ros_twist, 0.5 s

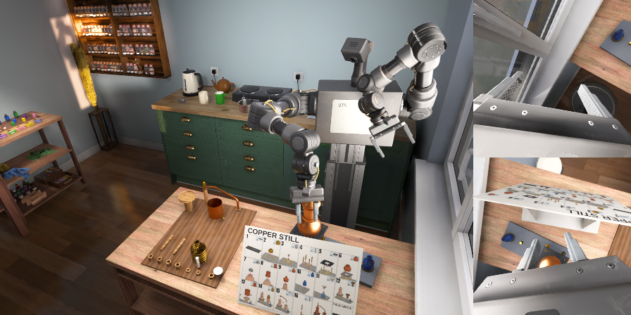R 651 -175 298, 28 9 -96, 30 -95 0, 48. L 323 149 437, 22 55 -80, 9 -83 -55, 110. Base. Camera 1532 -152 1079, -82 -25 -51, -25 96 -7

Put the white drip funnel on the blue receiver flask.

right_twist: {linear: {x: 0.055, y: -0.223, z: 0.021}, angular: {x: 0.03, y: -0.15, z: -0.47}}
right_gripper: {position: 0.048}
left_twist: {linear: {x: 0.000, y: 0.000, z: 0.000}, angular: {x: 0.00, y: 0.00, z: 0.00}}
left_gripper: {position: 0.110}
cmd_vel: {linear: {x: 0.000, y: 0.000}, angular: {z: 0.000}}
